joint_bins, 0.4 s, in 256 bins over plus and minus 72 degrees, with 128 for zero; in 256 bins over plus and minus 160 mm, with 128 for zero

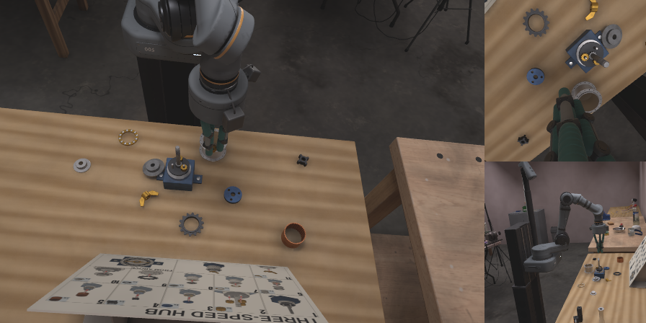R joints -30 12 6 120 -17 64 1, 456 161 173, 0 0 -100, 0 -100 0, 14. Torso joints 776. Base. Camera 868 162 795, -52 9 -85, -3 99 12

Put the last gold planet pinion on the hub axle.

136 137 123 130 127 131 139 21 128 128 128 128
